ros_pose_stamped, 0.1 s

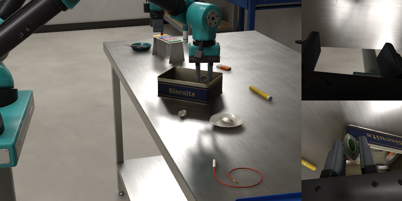R 738 -95 100, 1 0 -100, -99 17 -1, 24. L 638 343 172, 0 0 -100, 0 -100 0, 94. Camera 426 -1590 589, 9 93 -35, 99 -10 -2
right_pose: {position: {x: 0.7379, y: -0.0955, z: 0.1003}, orientation: {x: -0.645, y: 0.764, z: -0.003, w: 0.003}}
right_gripper: {position: 0.0240}
left_pose: {position: {x: 0.6380, y: 0.3430, z: 0.1717}, orientation: {x: 1.000, y: -0.001, z: 0.000, w: 0.001}}
left_gripper: {position: 0.0940}

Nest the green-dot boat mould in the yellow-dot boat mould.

right_pose: {position: {x: 0.7330, y: -0.1445, z: 0.0926}, orientation: {x: -0.706, y: 0.708, z: -0.003, w: 0.003}}
right_gripper: {position: 0.0201}
left_pose: {position: {x: 0.6380, y: 0.3430, z: 0.1718}, orientation: {x: 1.000, y: -0.001, z: 0.000, w: 0.001}}
